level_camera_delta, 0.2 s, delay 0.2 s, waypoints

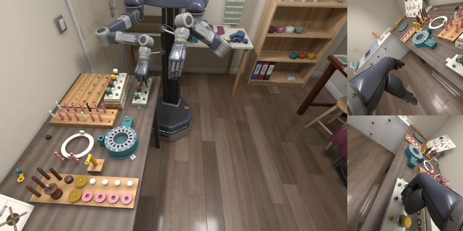R -161 676 920, 0 100 0, -22 0 -98, 0, tips 23 45 81, 17 49 125, 6 44 78, -10 40 69, -23 38 63. L 7 532 830, 0 100 0, 27 0 96, 96, tips 15 12 123, 21 -106 124, 4 -106 125, -13 -107 122, -28 -104 102. Base. Camera 1629, 1 72 69, 100 -1 0

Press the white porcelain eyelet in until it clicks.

R500505520500482500500t498499500i500500500m501500497r500500497l501500496 L500500500500500500500 B500500500
